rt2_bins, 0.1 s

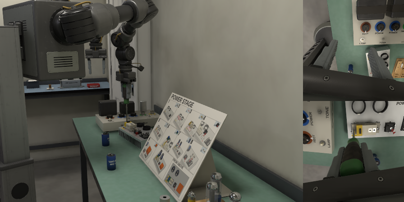R 473 53 206, 0 0 -100, 0 -100 0, 29. L 439 271 311, 0 0 -100, 82 -57 0, 60. Base. Camera -441 -1248 490, 63 76 -19, 77 -64 -1

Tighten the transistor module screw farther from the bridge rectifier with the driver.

0 128 128 128 128 128 171 254 128 128 128 128 128 128 115 128 128 128
